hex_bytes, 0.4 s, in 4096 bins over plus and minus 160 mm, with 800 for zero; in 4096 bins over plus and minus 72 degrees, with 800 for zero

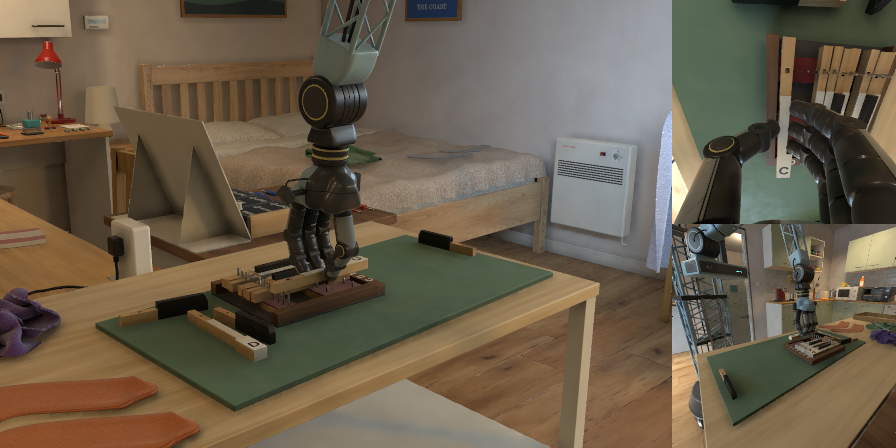R -21 388 1199, -6 100 7, -65 -9 76, 9, tips 0 -17 175, 30 15 178, 0 15 178, -30 14 178. Camera 473, 0 26 97, 100 0 0

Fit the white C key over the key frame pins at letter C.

8037FB862800800800FFF800800800800800800800800800800800800
